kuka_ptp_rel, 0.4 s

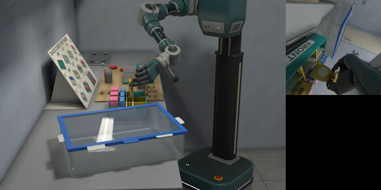R joints 89 3 -117 73 18 -70 33, 721 44 140, 64 -67 -37, 71 70 -4, 15, tips 15 26 125, 16 68 125, 6 43 72, -10 41 65, -21 39 58. Torso joints 686. Base. Camera 1830 1192 644, -67 -66 -33, -70 72 -2

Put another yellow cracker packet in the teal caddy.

PTP_REL {A1 -3.22, A2 -0.68, A3 0.23, A4 -1.87, A5 -4.85, A6 -1.59, A7 0.31}
GRIP(13.8)
SET_torso({t1 -1.6})
